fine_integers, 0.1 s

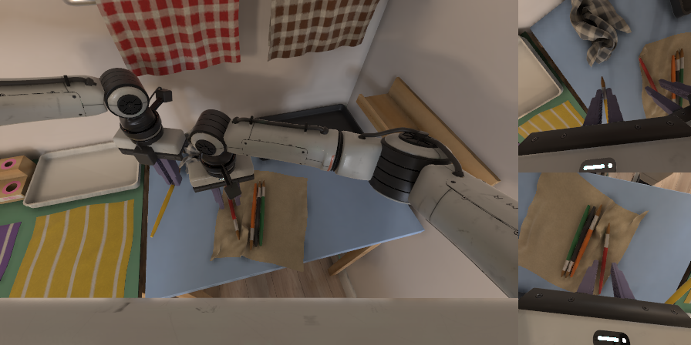R 415 78 33, 1 0 -100, -26 97 0, 30. L 454 218 81, 0 0 -100, -14 -99 0, 11. Base. Head 0 56. Camera 141 0 574, 56 0 -83, 0 -100 0
41504,7824,3284,-4033,31096,-52,3037,45409,21836,8110,-31321,2196,18,1089,0,0,0,4,9758

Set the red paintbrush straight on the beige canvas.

41609,7818,2834,-4030,31132,29,3037,45397,21810,8094,-31320,2196,21,566,-7,2,-1,4,9758
